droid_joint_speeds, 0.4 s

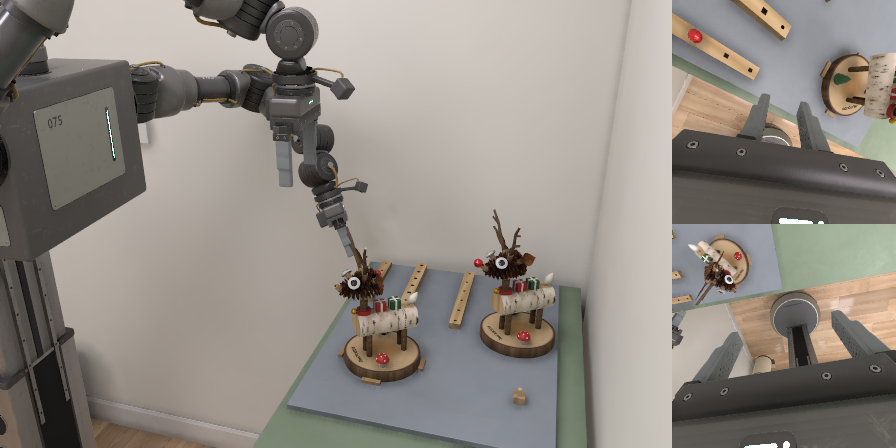R joints 142 -11 -138 83 -34 57 -169, 527 4 1354, 0 0 -100, 0 -100 0, 110. L joints 73 72 -100 108 -39 -16 -45, 501 430 1011, 42 -18 -89, 24 -92 30, 35. Torso joints 920. Base. Camera 853 -926 1662, -25 89 -38, 96 27 -2

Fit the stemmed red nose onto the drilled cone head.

[0.00, 0.00, 0.00, 0.00, 0.00, 0.00, 0.00, 0.00, 0.08, -0.23, -0.25, -0.83, -0.12, 0.37, -0.91, 0.68, -0.001, 0.000, 0.000, 0.000]
